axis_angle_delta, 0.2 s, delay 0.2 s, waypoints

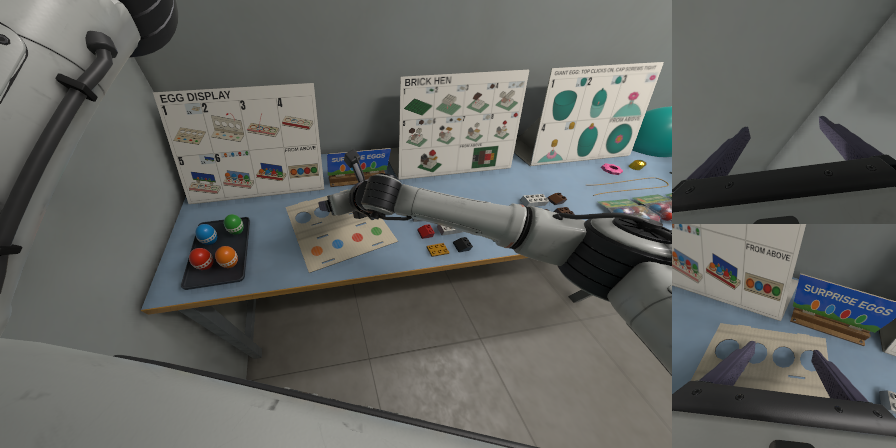R 607 84 41, 61 38 -70, 53 -85 0, 105. L 684 458 811, 61 66 44, -43 74 -51, 128. Base. Head 10 50. Camera 146 14 493, 63 11 -77, 18 -98 0

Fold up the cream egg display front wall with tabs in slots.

right position: 0.8 0.6 -2.4; rotation: -0.22 0.15 0.96 0.2
left position: 0.0 0.0 0.0; rotation: -0.35 0.74 -0.58 0.4
base: 0.0 0.0 0.0
head: 0.0 -0.1
